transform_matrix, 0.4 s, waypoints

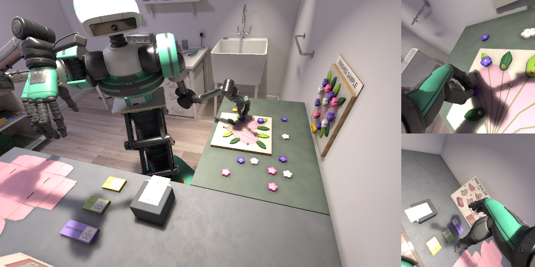R 487 -97 390, 0 0 -100, 100 0 0, 96, tips 15 -12 123, 21 106 124, 4 106 125, -13 107 122, -28 104 102. L 162 549 58, 0 -2 -100, 43 -90 2, 1, tips 16 -40 123, 23 -56 125, 6 -56 125, -10 -40 65, -22 -39 59. Base. Camera 961 198 667, -75 10 -65, 19 98 -7
right matrix: 0.001 1.000 -0.001 0.487 1.000 -0.001 0.000 -0.097 0.000 -0.001 -1.000 0.390; gripper: 0.096; thumb: 0.015 -0.012 0.123; index: 0.021 0.106 0.124; middle: 0.004 0.106 0.125; ring: -0.013 0.107 0.122; little: -0.028 0.104 0.102
left matrix: 0.901 0.435 0.004 0.162 0.435 -0.900 -0.015 0.549 -0.003 0.015 -1.000 0.058; gripper: 0.001; thumb: 0.016 -0.040 0.123; index: 0.023 -0.056 0.125; middle: 0.006 -0.056 0.125; ring: -0.010 -0.040 0.065; little: -0.022 -0.039 0.059
base: 0.000 0.000 0.000

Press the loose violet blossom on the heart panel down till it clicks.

left matrix: 0.901 0.434 0.004 0.162 0.434 -0.901 -0.015 0.549 -0.003 0.015 -1.000 0.042; gripper: 0.006; thumb: 0.015 -0.036 0.124; index: 0.024 -0.058 0.125; middle: 0.006 -0.057 0.125; ring: -0.010 -0.040 0.066; little: -0.021 -0.039 0.060
